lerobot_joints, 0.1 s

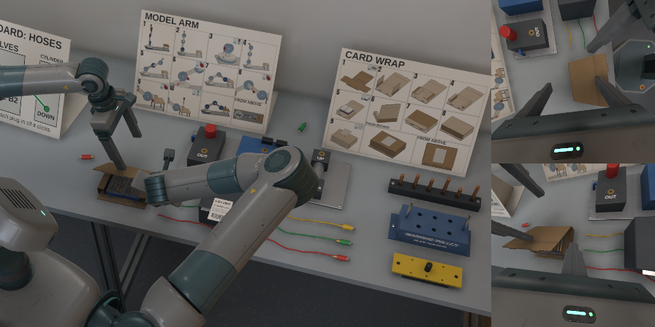R joints 110 19 -123 127 -136 49 125, 560 37 72, 47 41 -78, 21 -91 -35, 0. L joints 90 41 -82 106 -85 83 -13, 606 144 124, 6 -25 -97, -98 -22 0, 109. Torso joints 611. Base. Camera -330 -611 1488, 59 26 -77, 44 -90 4
{"right_j1.pos": 110.1, "right_j2.pos": 19.2, "right_j3.pos": -122.6, "right_j4.pos": 127.5, "right_j5.pos": -136.5, "right_j6.pos": 48.8, "right_j7.pos": 124.8, "right_grip.pos": 0, "left_j1.pos": 89.8, "left_j2.pos": 41.1, "left_j3.pos": -81.7, "left_j4.pos": 105.6, "left_j5.pos": -85.0, "left_j6.pos": 83.2, "left_j7.pos": -12.9, "left_grip.pos": 85, "t1.pos": 611.5, "forward.pos": 0.0, "left.pos": 0.0, "turn_left.pos": 0.0}

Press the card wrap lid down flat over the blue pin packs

{"right_j1.pos": 111.0, "right_j2.pos": 22.4, "right_j3.pos": -123.9, "right_j4.pos": 127.5, "right_j5.pos": -136.0, "right_j6.pos": 44.8, "right_j7.pos": 123.1, "right_grip.pos": 0, "left_j1.pos": 86.6, "left_j2.pos": 41.8, "left_j3.pos": -82.9, "left_j4.pos": 109.1, "left_j5.pos": -85.9, "left_j6.pos": 81.2, "left_j7.pos": -10.3, "left_grip.pos": 98, "t1.pos": 612.0, "forward.pos": 0.0, "left.pos": 0.0, "turn_left.pos": 0.0}
